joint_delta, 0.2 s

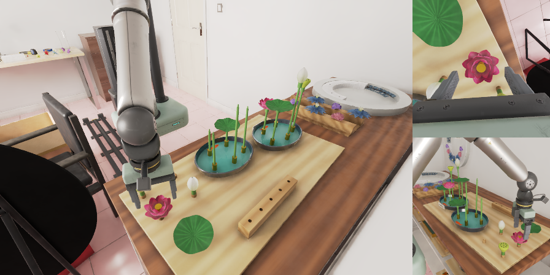R joints 8 34 -16 102 13 47 -9, 529 -178 99, 0 0 -100, -36 -93 0, 84. Torso joints 496. Camera 894 -285 532, -65 50 -56, 62 78 -3

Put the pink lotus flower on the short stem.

R501506502502502492499500
